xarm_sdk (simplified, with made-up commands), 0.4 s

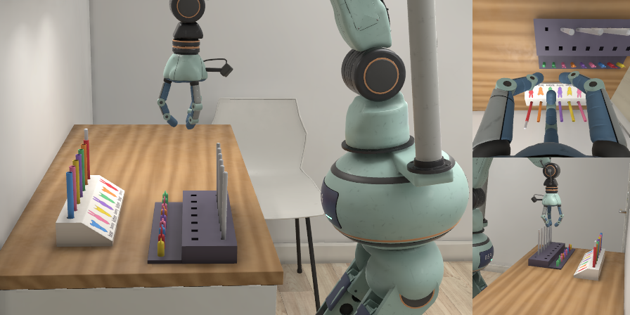R 398 24 214, 2 0 -100, 52 86 1, 30, tips 0 -23 146, 20 12 147, -20 11 146. Base. Camera 429 1638 558, -9 -96 -26, -100 9 2
arm.set_servo_cartesian([398.2, 24.1, 213.9, 179.3, 0.8, 149.0])
arm.set_gripper_position(178)
arm.move_thumb(0.0, -22.9, 146.5)
arm.move_index(19.8, 11.5, 146.6)
arm.move_middle(-19.7, 11.4, 146.4)
base.move(0.0, 0.0, 0.0)

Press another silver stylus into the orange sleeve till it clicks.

arm.set_servo_cartesian([328.8, 55.3, 208.1, 179.9, 0.5, 149.0])
arm.set_gripper_position(177)
arm.move_thumb(0.0, -22.8, 146.5)
arm.move_index(19.4, 11.5, 146.8)
arm.move_middle(-19.9, 11.4, 146.5)
